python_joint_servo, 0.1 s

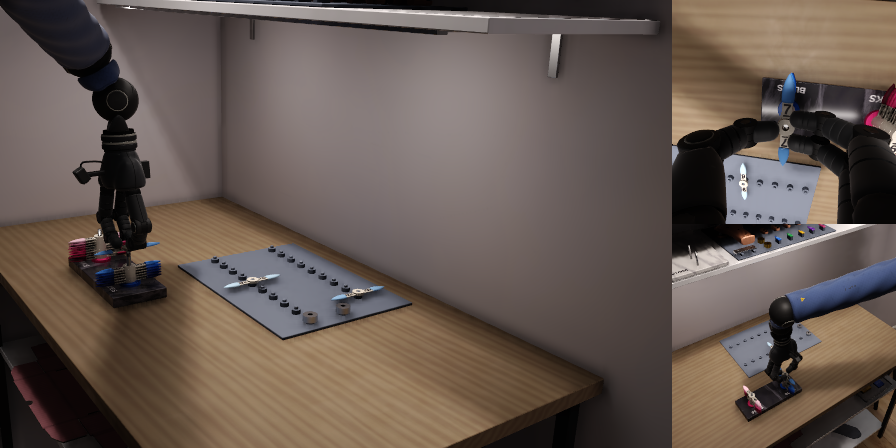R joints -7 129 2 119 -69 28 72, 536 -596 92, -5 -8 -100, 58 81 -9, 10, tips 0 -17 159, 15 15 160, -15 15 160. Torso joints 414. Base. Camera -592 -1293 534, 92 26 -29, 28 -96 3
arm.servo_j([-0.122, 2.254, 0.026, 2.077, -1.201, 0.488, 1.263])
arm.gripper.move(0.010)
arm.move_thumb(0.000, -0.017, 0.159)
arm.move_index(0.015, 0.015, 0.160)
arm.move_middle(-0.015, 0.015, 0.160)
torso.move(0.414)
base.move(0.000, 0.000, 0.000)

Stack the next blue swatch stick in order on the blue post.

arm.servo_j([-0.130, 2.249, 0.027, 2.079, -1.196, 0.479, 1.267])
arm.gripper.move(0.000)
arm.move_thumb(0.000, -0.013, 0.156)
arm.move_index(0.015, 0.011, 0.158)
arm.move_middle(-0.015, 0.011, 0.158)
